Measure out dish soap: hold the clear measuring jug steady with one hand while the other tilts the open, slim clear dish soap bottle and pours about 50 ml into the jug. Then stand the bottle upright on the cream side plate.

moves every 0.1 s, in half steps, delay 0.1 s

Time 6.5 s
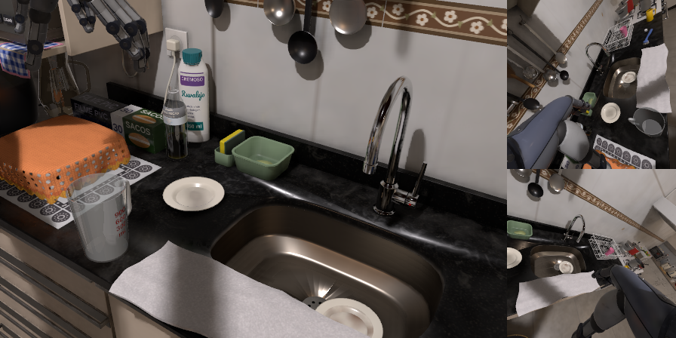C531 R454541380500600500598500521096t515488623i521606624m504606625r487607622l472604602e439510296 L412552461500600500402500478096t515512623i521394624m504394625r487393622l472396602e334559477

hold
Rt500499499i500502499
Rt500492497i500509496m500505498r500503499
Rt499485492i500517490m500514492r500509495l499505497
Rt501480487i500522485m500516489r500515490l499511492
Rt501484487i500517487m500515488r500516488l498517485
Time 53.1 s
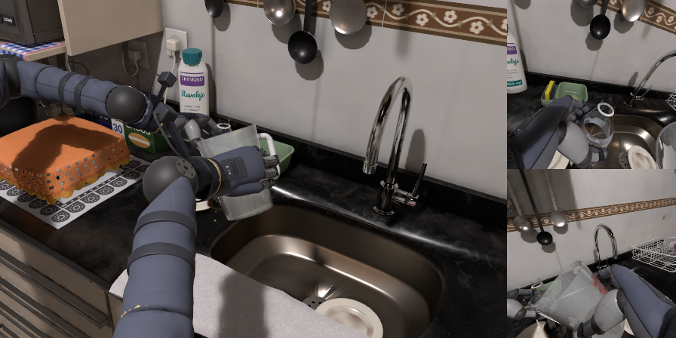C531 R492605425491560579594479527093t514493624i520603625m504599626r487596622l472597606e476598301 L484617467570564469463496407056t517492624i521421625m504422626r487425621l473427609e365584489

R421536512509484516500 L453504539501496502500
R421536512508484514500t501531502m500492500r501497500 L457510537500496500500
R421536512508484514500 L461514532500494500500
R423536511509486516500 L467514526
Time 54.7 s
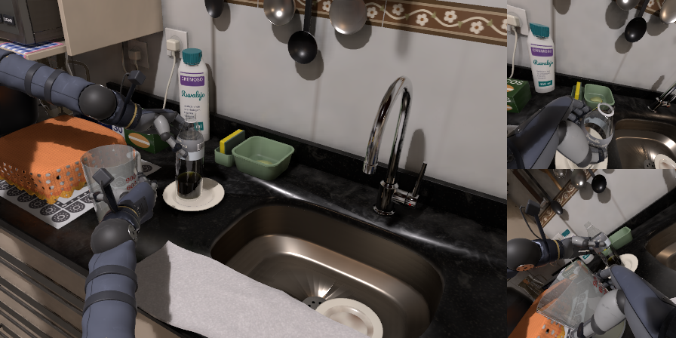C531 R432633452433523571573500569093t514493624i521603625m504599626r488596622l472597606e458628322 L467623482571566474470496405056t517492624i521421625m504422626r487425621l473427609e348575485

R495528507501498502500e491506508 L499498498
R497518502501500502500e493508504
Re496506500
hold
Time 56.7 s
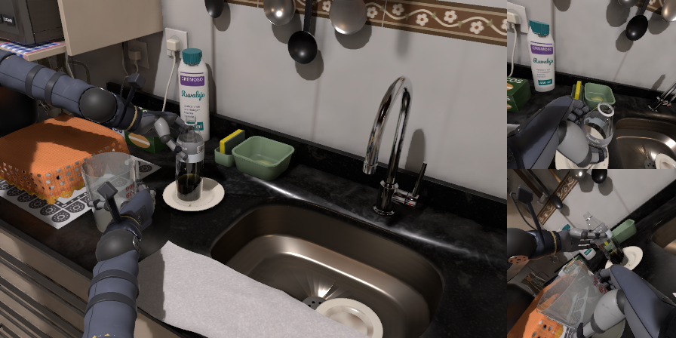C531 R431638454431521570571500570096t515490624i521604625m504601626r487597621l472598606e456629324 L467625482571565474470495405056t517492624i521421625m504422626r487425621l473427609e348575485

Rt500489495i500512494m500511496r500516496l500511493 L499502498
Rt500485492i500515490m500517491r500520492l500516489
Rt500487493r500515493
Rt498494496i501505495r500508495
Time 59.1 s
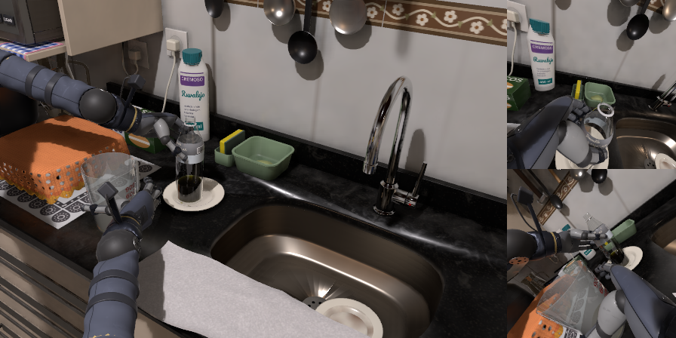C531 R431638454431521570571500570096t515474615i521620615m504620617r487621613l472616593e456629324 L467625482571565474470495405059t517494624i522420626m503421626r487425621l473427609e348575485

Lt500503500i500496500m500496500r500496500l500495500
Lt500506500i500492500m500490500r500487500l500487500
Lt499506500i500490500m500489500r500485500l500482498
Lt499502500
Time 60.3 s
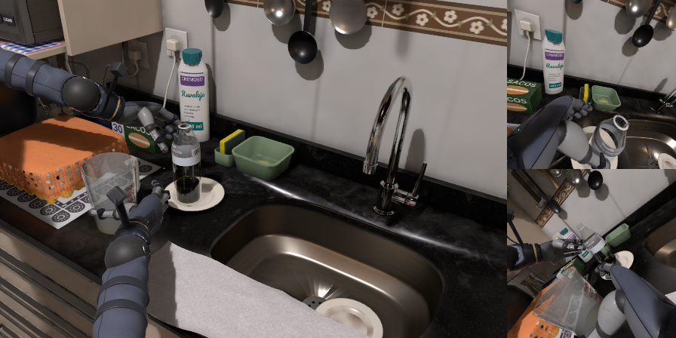C531 R439636445432521570572500570096t515474615i521620615m504620617r487621613l472616593e464623314 L454618487571565474470495405093t515508624i522399626m504401625r487400622l473402606e333564478

R550486450 L468480512
R541486460
R527492475
R512498488
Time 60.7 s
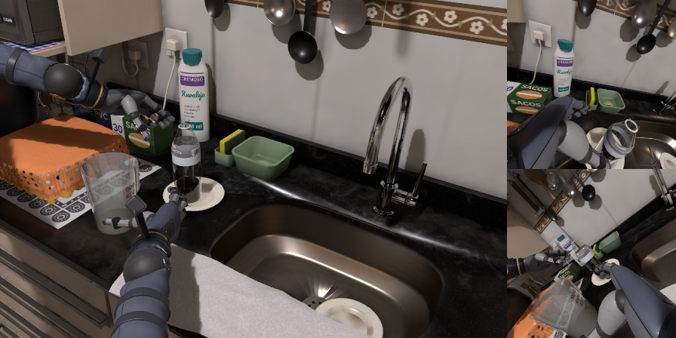C531 R449633436432521570572500570096t515474615i521620615m504620617r487621613l472616593e470615306 L448615489571565474470495405095t515509624i521399626m504398625r487397621l472400604e329561475

hold
R498498501
hold
R500500500
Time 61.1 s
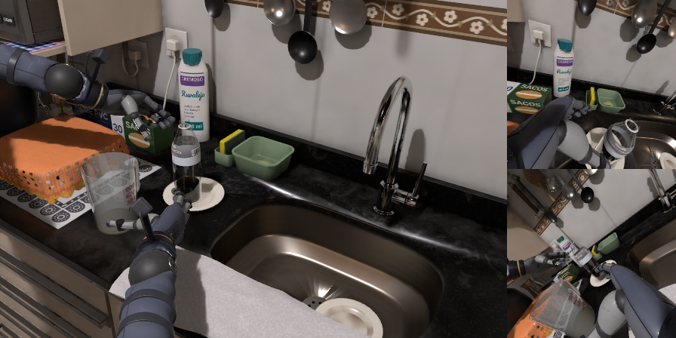C531 R450632434431521570571500570096t515474615i521620615m504620617r487621613l472616593e471613305 L448615489571565474470495405095t515509624i521399626m504398625r487397621l472400604e330561475

hold
hold
hold
hold
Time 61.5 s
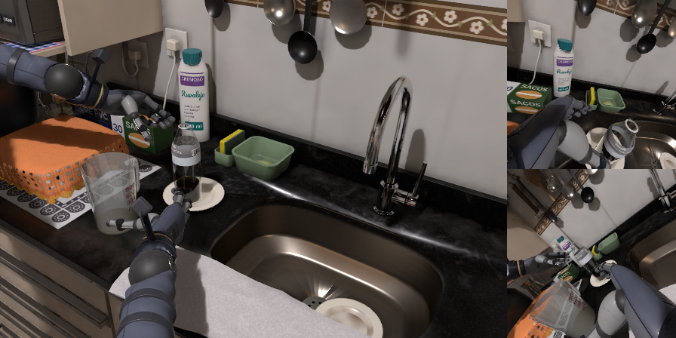C531 R450632434431521570571500570096t515474615i521620615m504620617r487621613l472616593e471613305 L448615489571565474470495405095t515509624i521399626m504398625r487397621l472400604e330561475

hold
hold
hold
hold
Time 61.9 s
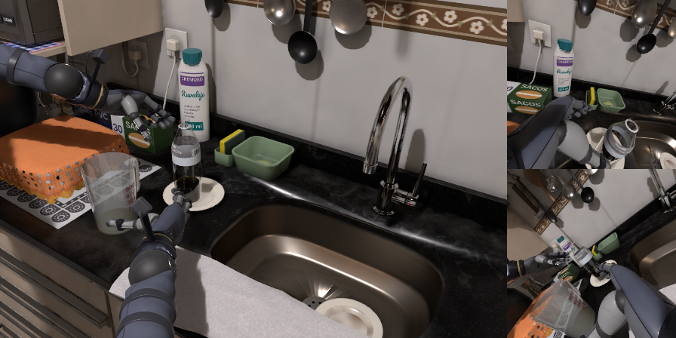C531 R450632434431521570571500570096t515474615i521620615m504620617r487621613l472616593e471613305 L448615489571565474470495405095t515509624i521399626m504398625r487397621l472400604e330561475

hold
hold
hold
hold
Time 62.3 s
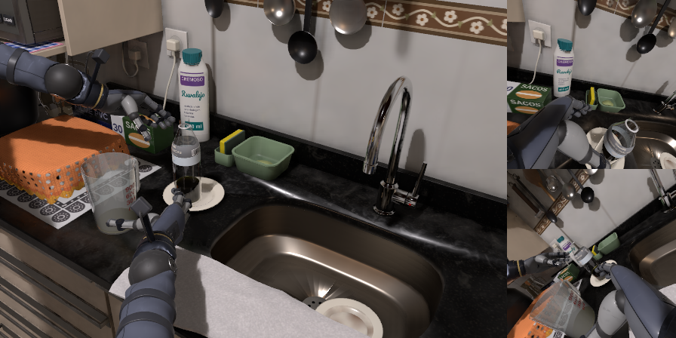C531 R450632434431521570571500570096t515474615i521620615m504620617r487621613l472616593e471613305 L448615489571565474470495405095t515509624i521399626m504398625r487397621l472400604e330561475

done
